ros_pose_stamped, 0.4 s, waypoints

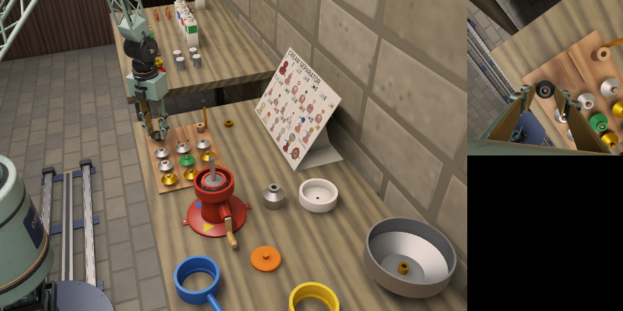R 542 392 46, 0 0 -100, 76 -65 0, 50. Camera 487 -977 974, 20 76 -62, 96 -28 -4
pose: {position: {x: 0.5423, y: 0.3919, z: 0.0455}, orientation: {x: -0.908, y: -0.419, z: 0.001, w: 0.001}}
gripper: {position: 0.0504}

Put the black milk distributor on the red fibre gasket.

pose: {position: {x: 0.5427, y: 0.3900, z: 0.0605}, orientation: {x: -0.908, y: -0.419, z: 0.000, w: 0.001}}
gripper: {position: 0.0480}
